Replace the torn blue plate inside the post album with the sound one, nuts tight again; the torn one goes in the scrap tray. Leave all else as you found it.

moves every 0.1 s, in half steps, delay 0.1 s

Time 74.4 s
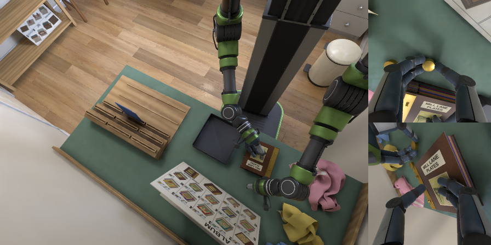C569 R560737294540571442459570558028t500484646i512528649m488530650e527664410 L558751258500600500401500515019t500519645i512482646m488482646e612657324

R501450504i500491498m500493499 L500482503t500511500i500489500m500489500
R500456503i500487498m500485498 L501462501
R500470503i500488498m500484497 L501448501t500506500i500494500m500494500
Ri500493499 L501446501
Ri500496499 L501460501
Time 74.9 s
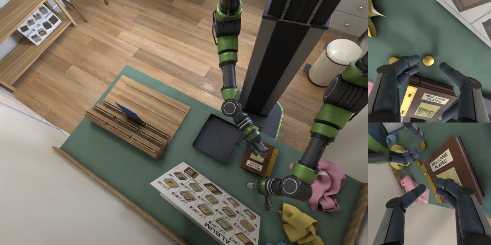C569 R559729294540571442460571558016t500484646i512517647m488517647e527663414 L557744258500600500401500515039t500528645i512472646m488472646e614658327

L501478501
hold
hold
hold
R501500501
hold
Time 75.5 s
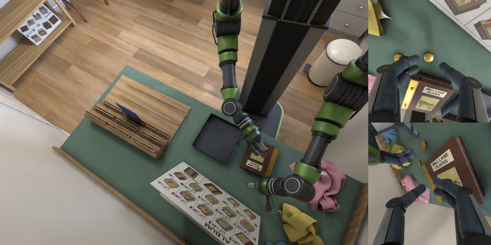C569 R559729294541571442460571558014t500484646i512515647m488515647e527663414 L558741258500600500401500515039t500528645i512472646m488472646e614658328

hold
L501498504
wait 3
R503498497494490508500 L506496500501502499500
R506494492488480516500 L511494498500502497500
R508492488479468527500 L516492497502502496500
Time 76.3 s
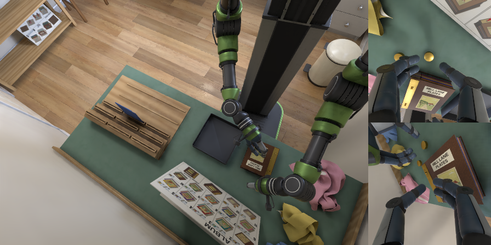C569 R560729294541570442457571556014t500484646i512515647m488515647e527664413 L558741259500600500401500516039t500528645i512472646m488472646e615658328

R509492486474458534500 L517490495502502496500
R511494488473452538500 L517490495502502496500
R509496489472450541500 L519488494
R507500493472448541500 L521488497500504497500
R504502496472448541500 L524486500500504497500
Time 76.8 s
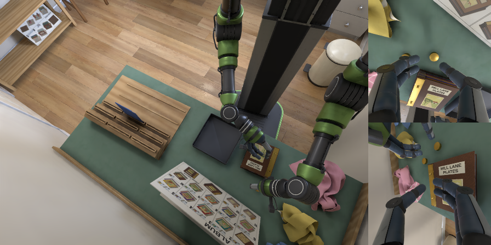C569 R561728291540570441427563525014t500484646i512515647m488515647e528664407 L562739257503600501402502517039t500528645i512472646m488472646e615659328

R504504496475446541500 L525486501500504497500
R503504497475446541500 L527486500501504499500
R503504497477448540500 L525486501501504499500
R503504497477450537500 L523488501501504499500
R501504499483460529500 L518490502
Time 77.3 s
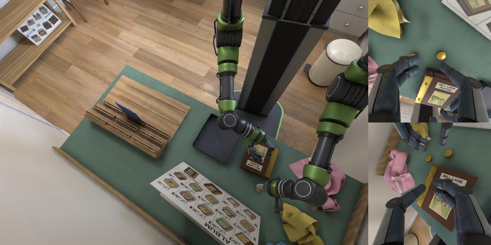C569 R562729290541572444409539484014t500484646i512515647m488515647e528665399 L567736257504600501402504520039t500528645i512472646m488472646e617659329

R501502499488470522500 L513492502
R503502500488470522500 L510492502500502500500
R503502500485466525500 L508494503
R504502499481456530500 L511492503500502500500
R504504496480450534500 L514490504500502500500
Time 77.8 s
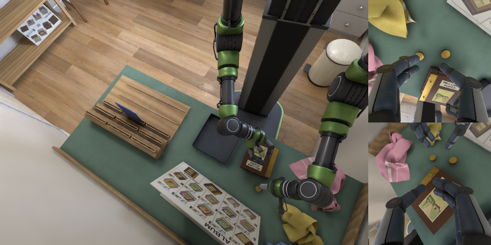C569 R563729290542573446413516454014t500484646i512515647m488515647e528665394 L569735257504600502402504522039t500528645i512472646m488472646e618660330

R506504495478446536500 L520488504499504501500
R507502493480444537500 L524486505499506501500
R509502495480442537500 L527486506499506501500
R507500493480442537500 L527484506499506501500
R507500493483440537500 L531484504499506501500
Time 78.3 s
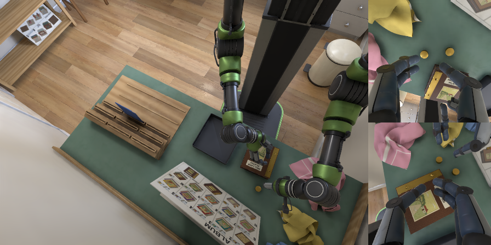C569 R564730288542576451434489426014t500484646i512515647m488515647e528664386 L574733257504600501403503525039t500528645i512472646m488472646e620661332

R507500493484440536500 L537482505500506503500
R507500493485440537500 L544484506500508503500
R506500495487440536500 L546482507499508501500
R506498495488440538500 L551482505499510501500
R507498496490440536500 L551482505499510501500
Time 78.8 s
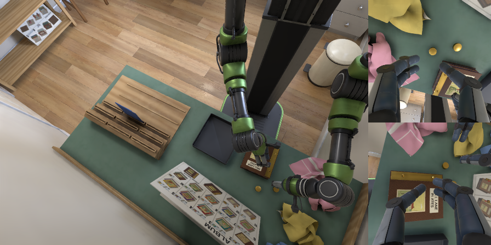C569 R565731287541582460476468408014t500484646i512515647m488515647e530662377 L582729258502600500405502530039t500528645i512472646m488472646e624662335

R506500497491440538500 L549484507499510501500
R506500497494440538500 L548488508500508500500
R504500499497440538500 L548488508500508500500
R503500500498440537500 L546490509500508500500
R501500504501438537500 L546492509500510500500
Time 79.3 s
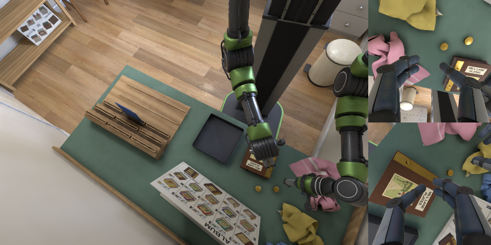C569 R566731286532591472526463411014t500484646i512515647m488515647e535660369 L592726259501600499407501536039t500528645i512472646m488472646e626662337

R500502508504438537500 L545492511500510500500
R498502510507438537500 L539494510500508500500
R495504515509440537500 L531494510501506499500
R492506518512440537500 L525496510501504499500
R490508522515442535500 L521496508503504500500
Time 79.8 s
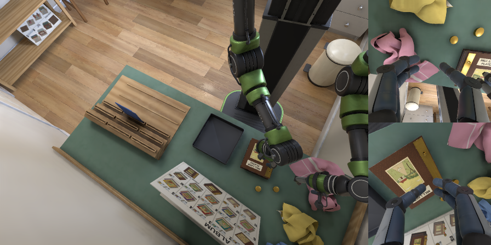C569 R565733288514598489573482434014t500484646i512515647m488515647e541657363 L601725260500600499409501542039t500528645i512472646m488472646e628663339

R490508522514448530500 L519498509501504501500
R490508522513458523500 L518498508
R492506515509474516500 L512498508500502500500
hold
hold
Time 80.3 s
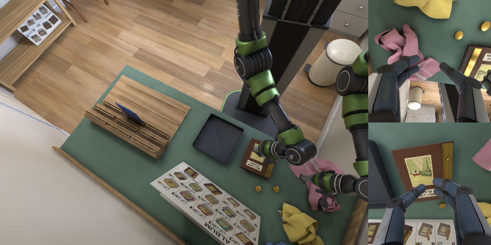C569 R564734292500600500590500456014t500484646i512515647m488515647e545655360 L604725261500600500410500543039t500528645i512472646m488472646e629663340

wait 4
R500498503
L497496503
hold
hold
hold
